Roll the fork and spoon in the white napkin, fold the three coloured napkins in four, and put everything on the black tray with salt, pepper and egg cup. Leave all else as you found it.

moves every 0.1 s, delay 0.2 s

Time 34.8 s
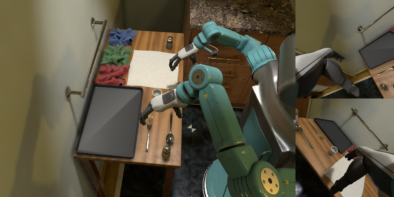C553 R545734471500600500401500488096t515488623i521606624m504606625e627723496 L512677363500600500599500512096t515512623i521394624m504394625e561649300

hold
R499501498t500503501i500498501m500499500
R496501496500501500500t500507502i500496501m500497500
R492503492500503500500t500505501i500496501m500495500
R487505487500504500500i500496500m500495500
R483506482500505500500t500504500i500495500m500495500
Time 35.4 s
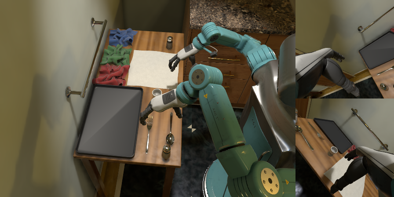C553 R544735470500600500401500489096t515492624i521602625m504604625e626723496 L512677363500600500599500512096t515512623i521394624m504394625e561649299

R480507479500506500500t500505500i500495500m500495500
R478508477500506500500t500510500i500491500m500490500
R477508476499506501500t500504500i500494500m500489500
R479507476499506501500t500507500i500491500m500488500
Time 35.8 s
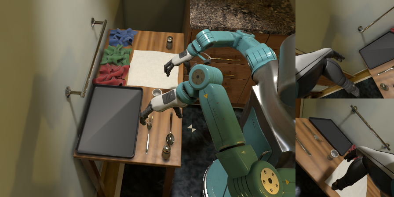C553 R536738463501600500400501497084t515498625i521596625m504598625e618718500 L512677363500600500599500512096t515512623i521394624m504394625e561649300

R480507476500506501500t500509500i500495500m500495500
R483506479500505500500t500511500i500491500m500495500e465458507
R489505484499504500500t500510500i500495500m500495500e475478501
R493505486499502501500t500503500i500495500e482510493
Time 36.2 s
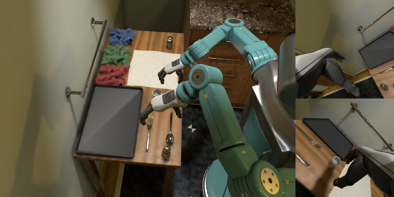C553 R527741452501600501400501506061t515509625i521586625m504586625e600700505 L512677362500600500599500512096t515512623i521394624m504394625e561649300

R494506484499501501500t500503500i500495500m500495500e484531488
R495506478500501500500t500502500i500495500m500495500e480538483
R498507472t500503500i500495500m500495500e477538478
R500507468t500504500i500495500m500495500
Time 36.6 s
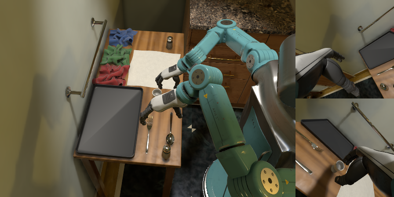C553 R524743446500600500400500509051t515514625i521580625m504580625e595705503 L512677363500600500599500512096t515512623i521394624m504394625e561650300

R501508468t500504500i500495500m500495500
R501508468t500504500i500496500m500496500
R501508468t500502500i500499500m500499500
R501508467t501511498i500493499m500496499
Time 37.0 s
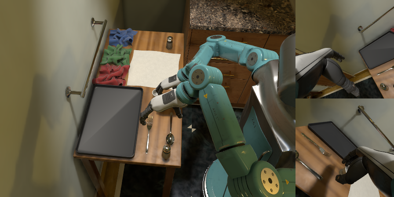C553 R524746433500600500400500509041t515518625i521574625m504574625e585719493 L512677363500600500599500512096t515512623i521394624m504394625e561649300

R502509468t500503500i500496500m500496500
R502509469t500504500m500496500
R502509471t500504500i500498500
R502511475t499500500i500499500
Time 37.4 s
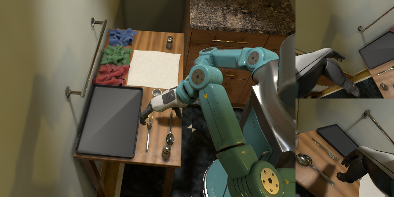C553 R525750420500600500400500509030t516524624i521568625m504570625e577729481 L512677362500600500599500512096t515512623i521394624m504394625e561649300

R503514479t500502500i500498500m500499500
R504516485t500507498i500494499m500497499
R505518489t500501500i500499500m500499500
R505518492i500502500
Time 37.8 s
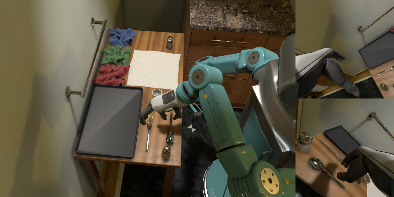C553 R526755410500600500400500509026t515526624i521567625m504568625e573735472 L512677363500600500599500512096t515512623i521394624m504394625e561649300

R504516493
R503512495
R502508497t500499500
R501504499
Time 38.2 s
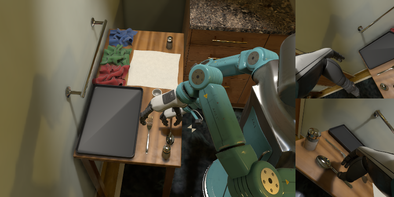C553 R527762407500600500400500509025t515527624i521567625m504567625e575738469 L512677363500600500599500512096t515512623i521394624m504394625e561649300

hold
hold
R500500500
R500502500
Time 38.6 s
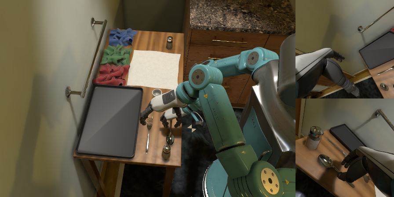C553 R528763406500600500400500509026t515527624i521568625m504567625e576739469 L512677363500600500599500512096t515512623i521394624m504394625e561649299

R500504500
R500505500
R500506500
R500506500
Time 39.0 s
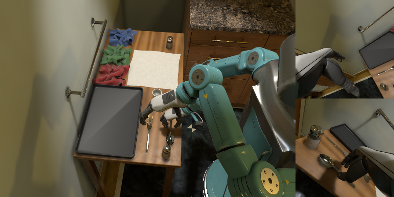C553 R528764406500600500400500509026t515527624i521568625m504567625e577739469 L512677363500600500599500512096t515512623i521394624m504394625e561649299

R500506500
R500506500e500499503
R499506500
R499506500
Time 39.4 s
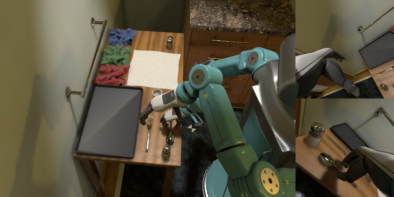C553 R528767406500600500400500509026t515527624i521568625m504567625e578740469 L512677363500600500599500512096t515512623i521394624m504394625e561649299

R500506500
R500506500
R500505500
R500505500
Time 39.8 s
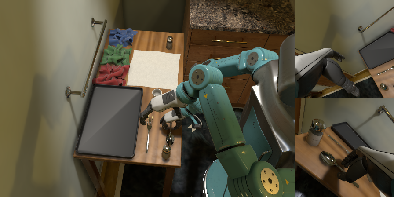C553 R528769406500600500400500509026t515527624i521568625m504567625e578740470 L512677363500600500599500512096t515512623i521394624m504394625e561649299

R500504500
R500503500
R500503500
R500503500
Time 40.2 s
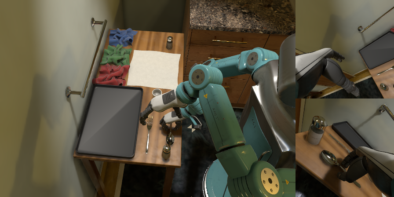C553 R528771406500600500400500509026t515527624i521568625m504567625e579740470 L512677363500600500599500512096t515512623i521394624m504394625e561649299

R500503500
R500500500
hold
hold
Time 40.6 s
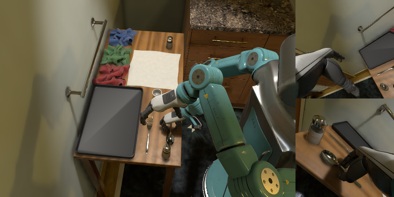C553 R528771406500600500400500509026t515526624i521568625m504567625e579740470 L512677363500600500599500512096t515512623i521394624m504394625e561649300

hold
hold
hold
hold
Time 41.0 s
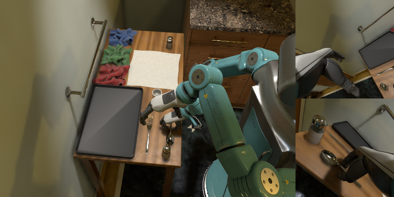C553 R528771406500600500400500509026t515526624i521568625m504567625e579740470 L512677363500600500599500512096t515512623i521394624m504394625e561649299

Rt500504500i500496500m500495500
hold
Rt500504500i500496500
Rt500503500i500496500m500495500
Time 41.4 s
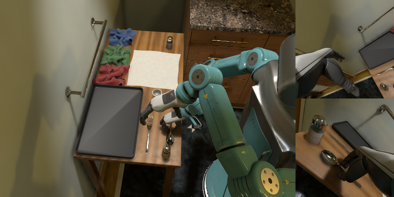C553 R528771406500600500400500509023t515528624i521566625m504565625e579740470 L512677363500600500599500512096t515512623i521394624m504394625e561649299

Rt500503500i500496500m500495500
Rt500503500i500496500m500495500
Rt500504500i500496500m500495500
Rt500504500i500496500m500495500
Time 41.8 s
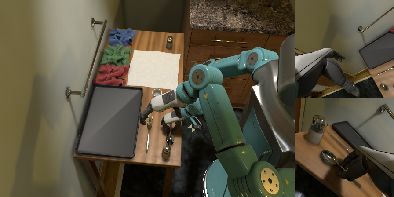C553 R528771406500600500400500509013t515532624i521561625m504559625e579740470 L512677363500600500599500512096t515512623i521394624m504394625e561649299

Rt500504500i500495500m500495500
Rt500504500i500495500m500495500
Rt500504500i500495500
Rt500499500i500495500m500500499
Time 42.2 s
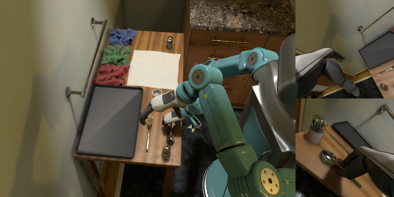C553 R528771406500600500400500509004t515536624i521556625m504554626e579740470 L512677363500600500599500512096t515512623i521394624m504394625e561649299

Rt500506498i500497498m500498498
Rt501512495i500493496m500496497
Rt502518493i499492495m500494497
hold
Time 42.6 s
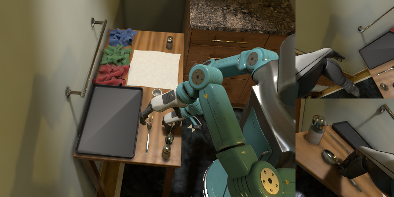C553 R528771406500600500400500509000t515540623i521551624m504551624e579740470 L512677363500600500599500512096t515512623i521394624m504394625e561649299

Rt502512495m500497499
hold
Rt500498502i501499501m500502502
hold
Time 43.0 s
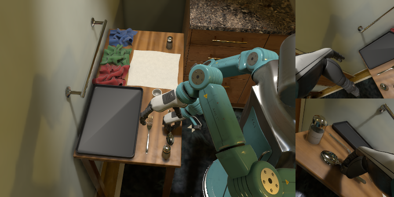C553 R528772406500600500400500509000t515543622i520551624m504549623e579740470 L512677363500600500599500512096t515512623i521394624m504394625e561649299

Rt500500502
Rt501501500i500499500m500499500
Rt501508497i499494498m500497499
Rt501510496i499493497m500496498
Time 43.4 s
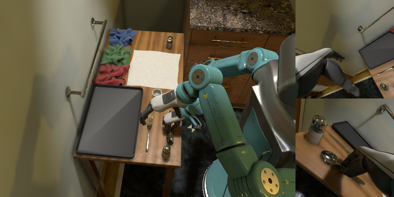C553 R528771406500600500400500509000t515541624i522552625m504551625e579740470 L512677363500600500599500512096t515512623i521394624m504394625e561649299

R500500500500501501500t501505498i499497498m500500499
Rt501500500i500501499m500504500
Rt500490501i500510501m500508501
Rt500486501i500513501m500513501
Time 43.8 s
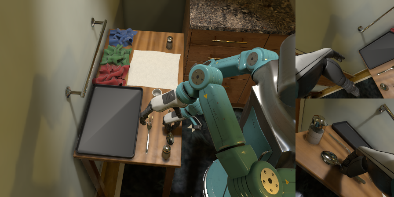C553 R528771406499600500401499510000t515542624i521552625m504550624e579740470 L512677363500600500599500512096t515512623i521394624m504394625e561649299

Rm500512501
Rt500491500i500506500
Rt500494500
Rt500498500
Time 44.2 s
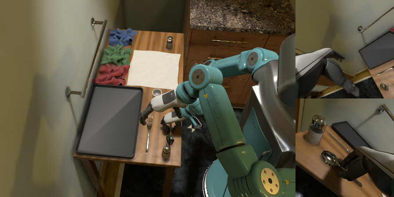C553 R528771406499600500401499510018t515530624i521564626m504563625e579740470 L512677363500600500599500512096t515512623i521394624m504394625e561649299

R500500499
Rt500501500
R500499498
R500498497
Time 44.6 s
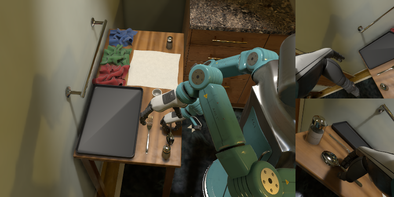C553 R528771406499600500401499510023t515527624i521565626m504565626e579741470 L512677363500600500599500512096t515512623i521394624m504394625e561649299

hold
R500499499
hold
hold
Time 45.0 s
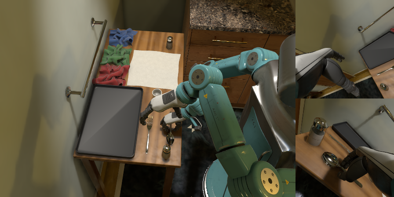C553 R528771405499600500401499510022t515528624i521565626m504565626e579741469 L512677362500600500599500512096t515512623i521394624m504394625e561649299

hold
R500499500
R500498500t500503500i500497500m500496500
Rt500505500i500494500m500494500
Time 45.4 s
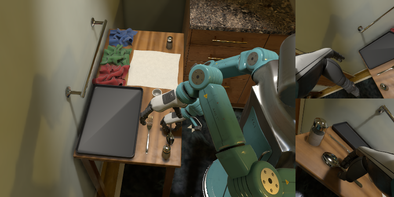C553 R528771405499600500401499510022t515528624i521565626m504565626e579741469 L512677363500600500599500512096t515512623i521394624m504394625e561649299

Rm500494500
Rt500504500i500494500m500494500
Rt500504500i500494500m500494500
Rt500504500i500494500m500494500
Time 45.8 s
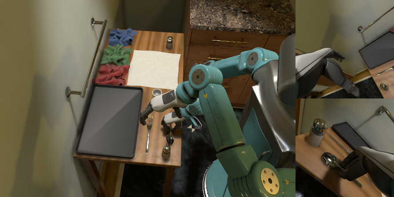C553 R528770405499600500401499510012t515532624i521560626m504559626e578741469 L512677363500600500599500512096t515512623i521394624m504394625e561649299

Rt500504500i500494499m500494499
Ri500495499m500498499
Rt500504499i500497499m501498499
Rt501509497i499496498m501498498
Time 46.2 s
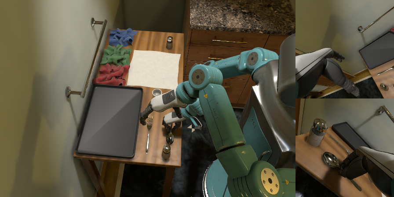C553 R528770405499600500401499510003t515535625i521553626m504553626e578741469 L512677363500600500599500512096t515512623i521394624m504394625e561649299

Rt501512495i499494497m500496498
Rt501511496m500496498
Ri500494498m500496499
hold
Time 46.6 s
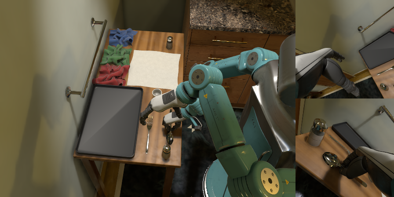C553 R528770405499600500401499510000t515541623i521551624m504551624e578741469 L512677363500600500599500512096t515512623i521394624m504394625e561649299

Rt500494502i500504501m500501501
Rt500498501i500501500
Rt501504499i500497499m500499500
Rt501510497i499493498m500497499
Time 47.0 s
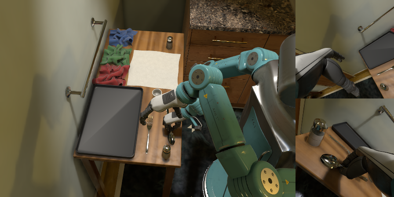C553 R528770405499600500401499510000t515539623i521552625m504550624e578741469 L512677363500600500599500512096t515512623i521394624m504394625e561649299

hold
hold
Rt501501500i500499499m500504500
Rt500497501i501502500m500505500
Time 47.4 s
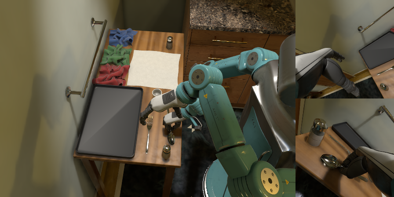C553 R528770405499600500401499510000t515541623i520551625m504549624e578741469 L512677363500600500599500512096t515512623i521394624m504394625e561649299

R500501500500499499500t500491501i501508500m500509500
Rt500493501i500505501m500506501
Rt500493501i500506501m500506501
Rt500493501i500507501m500507501
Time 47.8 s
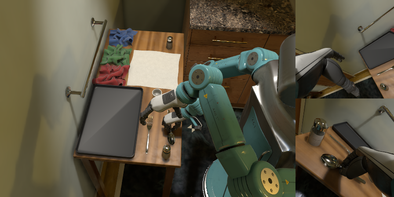C553 R528770405500600500400500509004t515536624i521555625m504555624e578741469 L512677363500600500599500512096t515512623i521394624m504394625e561649299

Rt500488500i500512500m500512500
Rt500484500i500516500m500514500
Rt500482500i500518500m500517500
Rt500484500i500516500m500516500
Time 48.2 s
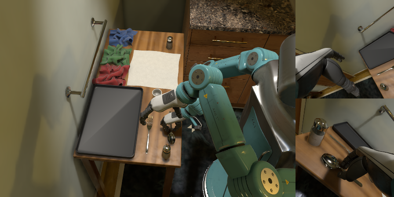C553 R528770405500600500400500509025t515526625i521565626m504566625e578741469 L512677363500600500599500512096t515512623i521394624m504394625e561649299

Rt500491500
hold
hold
hold
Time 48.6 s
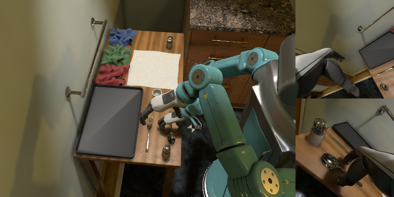C553 R528770405500600500400500509059t515509625i521583626m504583625e578741469 L512677363500600500599500512096t515512623i521394624m504394625e561649299

hold
hold
hold
hold
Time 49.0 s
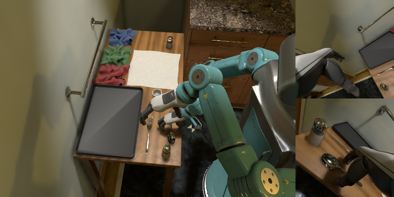C553 R528770405500600500400500509060t515509625i521584626m504584625e578741469 L512677363500600500599500512096t515512623i521394624m504394625e561649299

hold
hold
hold
hold
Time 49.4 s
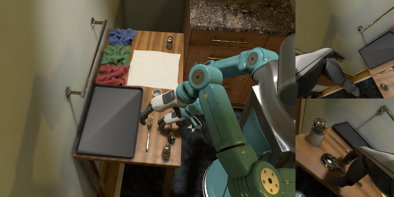C553 R528770405500600500400500509060t515509625i521584626m504584625e578741469 L512677363500600500599500512096t515512623i521394624m504394625e561649299

hold
hold
hold
hold
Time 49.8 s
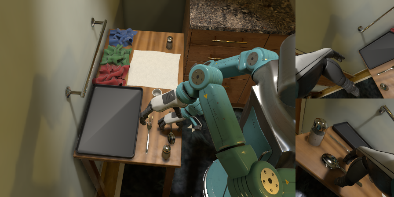C553 R528770405500600500400500509060t515509625i521584626m504584625e578741469 L512677363500600500599500512096t515512623i521394624m504394625e561649299

R500500499
R500500498
R500500495
R499500491
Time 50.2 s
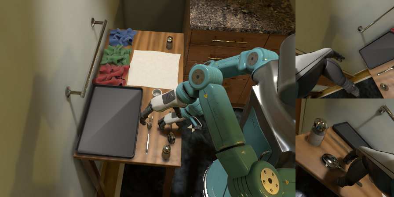C553 R528770405500600500400500509060t515509625i521584626m504584625e578741469 L512677363500600500599500512096t515512623i521394624m504394625e561649299

R499501489
R499501488
R499500488
R499500487
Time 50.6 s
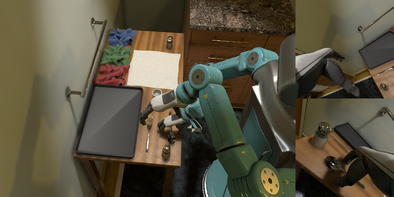C553 R527771401500600500400500509060t515509625i521584626m504584625e577742466 L512677362500600500599500512096t515512623i521394624m504394625e561649300

R499501487
R500501489
R500500492
R499500495
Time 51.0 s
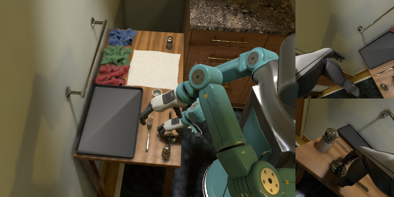C553 R527771396500600500400500509060t515509625i521584626m504584625e575744461 L512677363500600500599500512096t515512623i521394624m504394625e561649300

R499500497
hold
hold
hold
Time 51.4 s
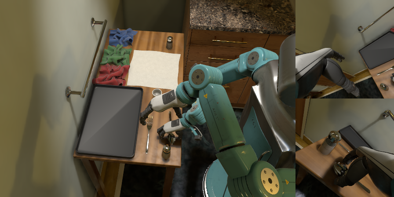C553 R527771394500600500400500509060t515509625i521584626m504584625e575744458 L512677363500600500599500512096t515512623i521394624m504394625e561649300

R501500500500500501500t501502500i500499500m500499500
R502499500500499503500t501507500i500496500m500498500
R502499500500498506500t500501500i500500499m500499500
R503498500500497508500t500504500i500497500m500498500
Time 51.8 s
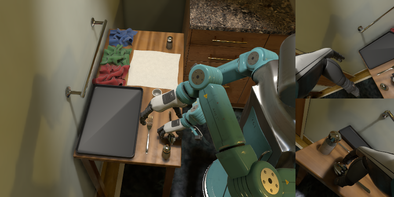C553 R527771394499600500400499509059t515509625i521584626m504584625e575744458 L512677363500600500599500512096t515512623i521394624m504394625e561649300

R504497499500497510500t500501500m500498500
R504498500501497510500t500503500m500499500
R503498500501497510500t500507499i500495500m500498500
R502499500500497509500t500500499i500499500m500499500e503498508
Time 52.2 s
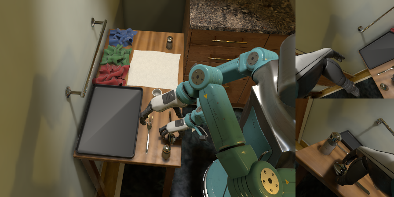C553 R528770394487599500401487505053t515513625i521580626m504582625e577745461 L512677363500600500599500512096t515512623i521394624m504394625e561649299

R502500500500497506500t500504500i500496500m500497500
R501501500500498503500t500497500i500501500m500498500
R501502500
R501503500t500498500
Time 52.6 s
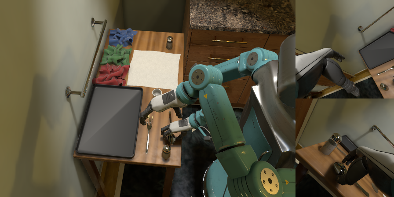C553 R528769394476597500403476501047t515517624i521577626m504580625e579744464 L512677363500600500599500512096t515512623i521394624m504394625e561650299

R500503500t500498500
R500500500
Rt500497501
hold
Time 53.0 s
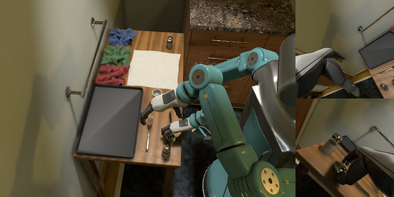C553 R528770394476597500403476501047t515517624i521579626m504579625e579744464 L512677363500600500599500512096t515512623i521394624m504394625e561649300

hold
Rt500497500
hold
R500501500500500499500
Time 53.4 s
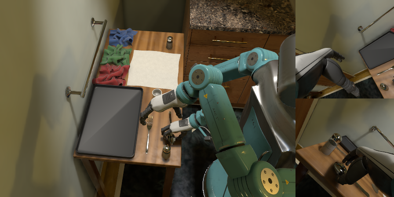C553 R528769394476597500403476501048t515516625i521579626m504579625e579744464 L512677363500600500599500512096t515512623i521394624m504394625e561650300

R499502500501501496500
R498502500501501493500
R498503500500500492500
R499502500500500493500
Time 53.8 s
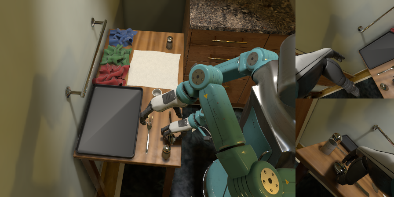C553 R528770394480598501402480501048t515515624i521579626m504579625e578744464 L512677363500600500599500512096t515512623i521394624m504394625e561650300

R500502500500500496500t499497500
hold
hold
Rt500501500i500498500m500498500
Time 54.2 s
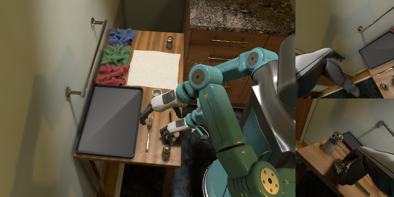C553 R528770394488599500401488501049t515514624i521579626m504579625e577744462 L512677363500600500599500512096t515512623i521394624m504394625e561650300

Rt500508500i500492500m500492500
Rt500501500i500499500m500499500
Rt500506499i500497499m500499499
Rt501511498i500494499m500497499
